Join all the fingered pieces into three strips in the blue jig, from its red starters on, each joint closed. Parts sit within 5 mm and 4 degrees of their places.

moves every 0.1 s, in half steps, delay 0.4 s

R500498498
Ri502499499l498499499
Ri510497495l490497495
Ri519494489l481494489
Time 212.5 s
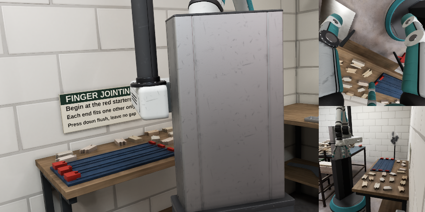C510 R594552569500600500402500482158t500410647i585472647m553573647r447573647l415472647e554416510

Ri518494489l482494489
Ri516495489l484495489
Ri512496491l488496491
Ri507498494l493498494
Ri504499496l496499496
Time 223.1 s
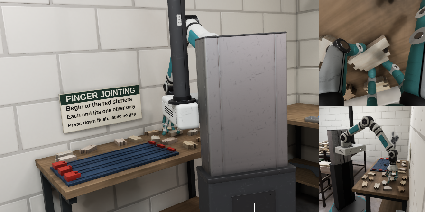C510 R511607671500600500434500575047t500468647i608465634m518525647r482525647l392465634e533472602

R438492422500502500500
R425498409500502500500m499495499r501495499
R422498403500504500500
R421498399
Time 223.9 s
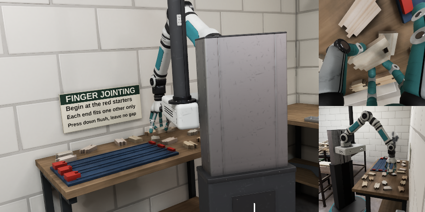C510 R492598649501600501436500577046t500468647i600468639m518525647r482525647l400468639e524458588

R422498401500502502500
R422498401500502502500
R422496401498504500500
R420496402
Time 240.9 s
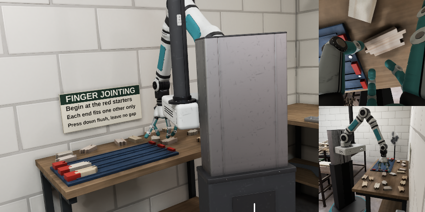C510 R499601628499600499582500443060t500462646i611464631m522531647r478531647l389464631e525451581

hold
hold
hold
hold
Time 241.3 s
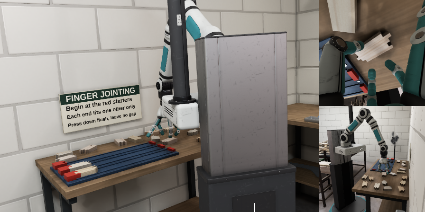C510 R503602631500600500575499434060t500462646i611464631m522531647r478531647l389464631e527452584

R502498498
hold
R502498498
hold
R502498498
R502500498
R502510498500502502500
R500522498
R500530500
R502530500t500501500i502499498m499498500r501498500l498499498
R502522500502502500500t500505500m497495500r504495500
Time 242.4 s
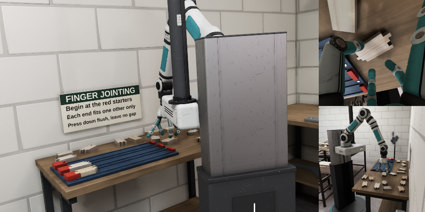C510 R503602631500600500575499434060t500462646i611464631m522531647r478531647l389464631e527452584

R502512498t500508500m495493500r506492500
R502504498500500500500t500511500m494491500r504495500
Rt500505500m496495500r504495500
Rt500502499m499498499r502497499
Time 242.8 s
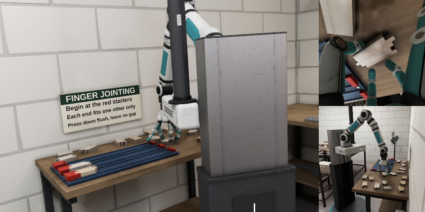C510 R502608631500600500575500434059t500463646i611464631m522531647r478531647l389464631e525456587

Rt500503497i498501502m498496497r503494497l501500501
Ri496502504r502495497l503501503
R502486500t500505498i495502505m499497498r501496498l504501504
R502470498t500505499i495501504m500498499
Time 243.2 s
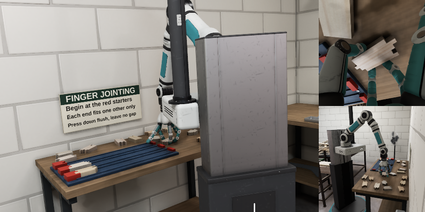C510 R502610631500600500574500433047t500468648i613463629m518526648r482526648l389464631e525457588

R502458498l503501503
R499452496500496500500
R488456490500488500500i497501502
R474466481500476500500
R449480467500456500500t500505498i496502503m500497499r500496499l501500500
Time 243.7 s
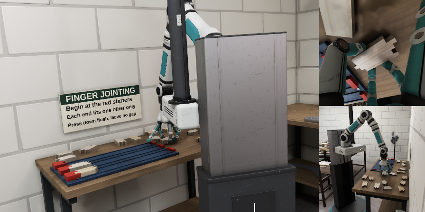C510 R502607631500600500574500433046t500467647i608465634m518525646r483525647l393465634e525456587

R430492457500440500500
R419498449500430500500i496501502l502501501
R414498445500426500500m501497500l504502503
R412498444498424500500
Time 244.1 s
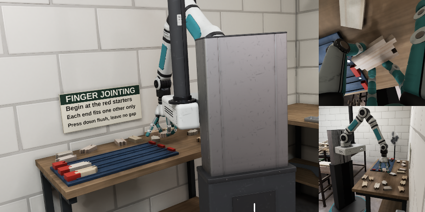C510 R499599629500600500580500441046t500467647i604466637m518525646r482525647l394466636e526450581

R412498444498424502500
R412498444498424502500
R414498443500424500500
R412496446500424500500
